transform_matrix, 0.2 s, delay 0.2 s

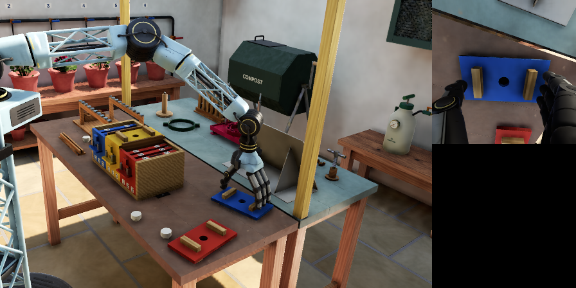R 397 -780 52, 0 0 -100, -39 -92 0, 152, tips 0 -90 176, 30 88 178, 0 87 178, -30 87 178. Base. Camera -967 -970 832, 90 20 -40, 25 -97 7
matrix: 0.920 -0.391 -0.003 0.397 -0.391 -0.920 0.000 -0.780 -0.003 0.001 -1.000 0.052; gripper: 0.152; thumb: 0.000 -0.090 0.176; index: 0.030 0.088 0.178; middle: 0.000 0.087 0.178; ring: -0.030 0.087 0.178
base: 0.000 0.000 0.000

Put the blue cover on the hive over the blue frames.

matrix: 0.920 -0.392 -0.001 0.396 -0.392 -0.920 -0.002 -0.780 0.000 0.002 -1.000 0.036; index: 0.030 0.087 0.178; ring: -0.030 0.088 0.178
